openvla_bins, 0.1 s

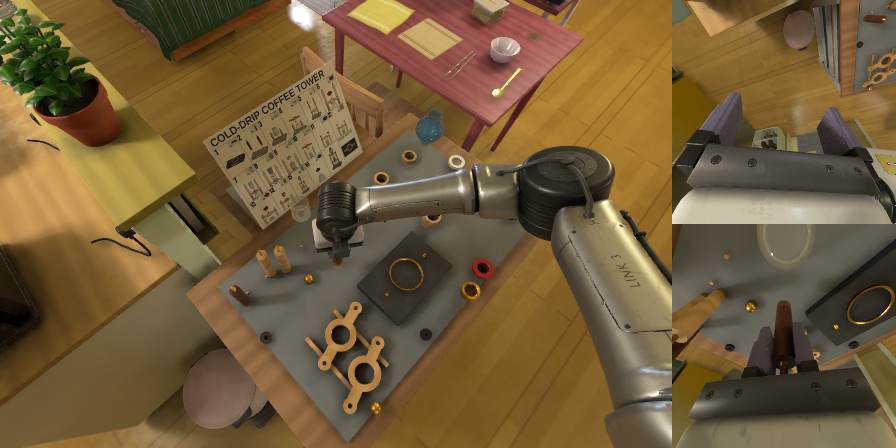R 4 52 729, 0 45 89, 98 -16 8, 23. L -525 141 230, 0 45 89, 97 -23 11, 94. Base. Head -15 63. Camera 839, 0 -45 -89

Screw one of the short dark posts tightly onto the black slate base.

149 129 127 129 120 112 41 128 128 128 128 128 128 255 128 128 128 128 128
